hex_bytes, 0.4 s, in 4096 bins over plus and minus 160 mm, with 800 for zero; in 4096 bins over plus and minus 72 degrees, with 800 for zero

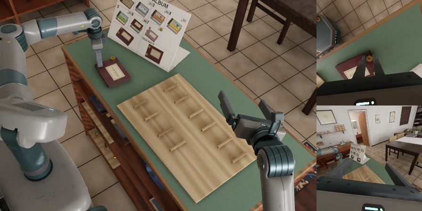R 277 751 618, -9 29 95, 96 28 0, 128. L -259 1121 1153, 0 100 0, -24 0 97, 24. Camera 1159, 2 78 62, 100 -3 0

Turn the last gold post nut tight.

8008008008008008000007FC803804801802B56D52
